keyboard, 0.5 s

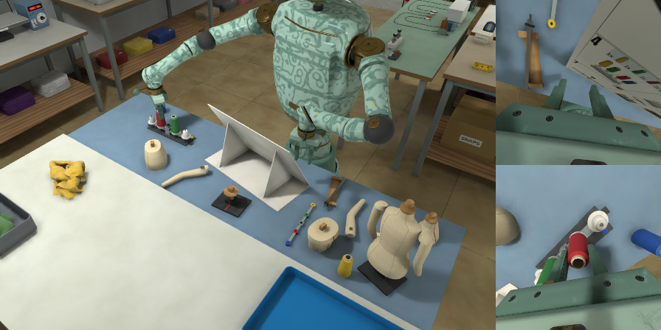R -419 1037 1548, 0 100 0, -40 0 92, 36. L 216 998 1174, 0 100 -1, -89 0 46, 44. Base. Camera 1135, 0 66 75, 100 0 0

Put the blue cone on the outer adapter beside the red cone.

R> r11 z18
